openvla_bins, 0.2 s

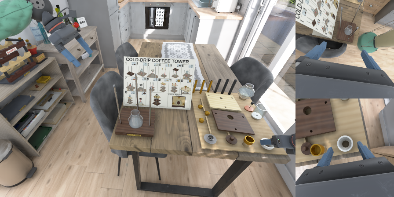R 567 202 659, 5 32 94, 100 6 -7, 76. L -267 -173 608, 53 68 52, -10 65 -75, 110. Base. Camera 647, 0 -75 -66

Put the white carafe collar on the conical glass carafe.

128 132 140 128 128 128 177 128 128 128 128 128 128 255 128 128 128
